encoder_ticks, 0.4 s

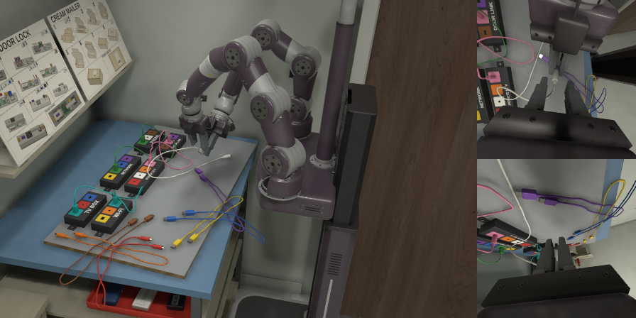R joints 6 -6 56 111 83 41 -152, 361 -77 135, 23 63 -74, -94 35 0, 12. L joints -26 23 6 110 27 43 76, 371 -42 187, -11 -29 -95, -94 34 1, 36. Torso joints 749. Base. Camera -19 1512 1074, 14 -85 -51, -98 -19 6
2121,1984,2682,3311,2987,2516,322,12,1747,2309,2116,3297,2354,2533,2917,36,749,0,0,2048

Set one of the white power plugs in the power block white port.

2123,1985,2684,3310,2986,2516,320,2,1724,2325,2123,3295,2316,2498,2960,24,749,0,0,2048
